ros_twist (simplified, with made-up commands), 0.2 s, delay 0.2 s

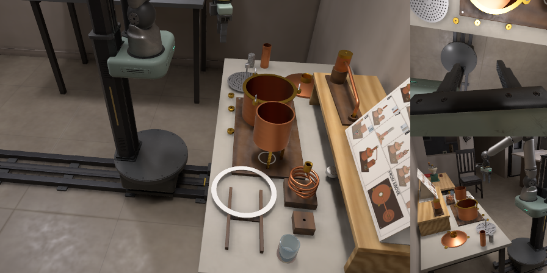R 379 -175 1053, 0 0 -100, 23 -97 0, 64. Base. Camera 431 -1342 1596, -7 74 -67, 99 10 1

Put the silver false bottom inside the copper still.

twist: {linear: {x: 0.104, y: 0.211, z: -0.147}, angular: {x: 0.02, y: 0.00, z: 0.51}}
gripper: {position: 0.046}
cmd_vel: {linear: {x: 0.000, y: 0.000}, angular: {z: 0.00}}
